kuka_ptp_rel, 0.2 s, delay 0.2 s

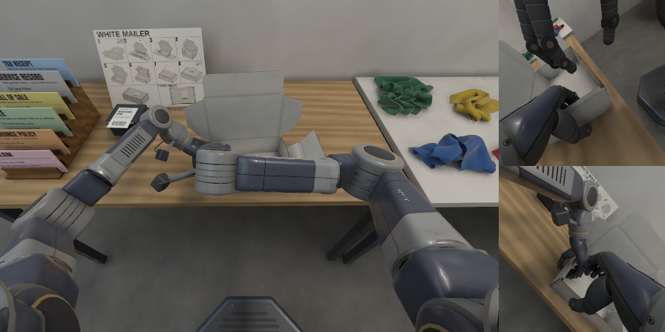R joints 1 70 -82 100 27 -93 73, 451 96 909, 15 -2 -99, 95 27 13, 57, tips 15 10 125, 21 81 126, 4 83 125, -12 84 121, -28 87 109. L joints 34 61 -71 60 94 -81 -68, 527 128 800, -12 -4 -99, -4 100 -4, 28, tips 15 -25 124, 21 -68 125, 4 -69 125, -13 -69 121, -28 -71 109. Torso joints 521. Base. Head 0 52. Camera 110 3 1376, 62 0 -79, 0 -100 0

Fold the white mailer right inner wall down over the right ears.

R: PTP_REL {A1 13.90, A2 0.63, A3 0.65, A4 -0.05, A5 13.91, A6 13.10, A7 -20.75}
R: GRIP(69.1)
R: SET_thumb({thumb_x 0.0, thumb_y -2.4, thumb_z 0.0})
R: SET_index({index_x 0.0, index_y 2.5, index_z -0.2})
R: SET_middle({middle_x 0.0, middle_y 1.8, middle_z -0.1})
R: SET_ring({ring_x 0.0, ring_y 1.5, ring_z 0.0})
R: SET_little({little_x -0.9, little_y 2.3, little_z -1.0})
L: PTP_REL {A1 0.09, A2 -0.04, A3 0.01, A4 0.02, A5 0.01, A6 -0.02, A7 -0.08}
L: GRIP(28.8)
